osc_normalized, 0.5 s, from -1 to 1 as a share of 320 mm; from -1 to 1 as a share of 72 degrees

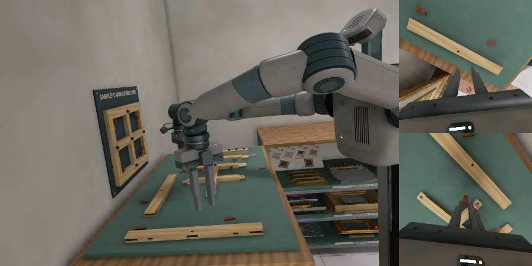R 703 -351 939, 1 0 -100, 31 -95 0, 19. L 708 130 974, 0 0 -100, -94 -35 0, 33. Base. Camera 823 898 1314, -16 -97 -17, -98 18 -12

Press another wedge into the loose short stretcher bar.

[-0.188, -0.398, -0.003, 0.003, 0.003, -0.760, 1.00, 0.000, -0.001, 0.000, 0.000, 0.000, 0.000, 0.48, 0.000, 0.000, 0.000]
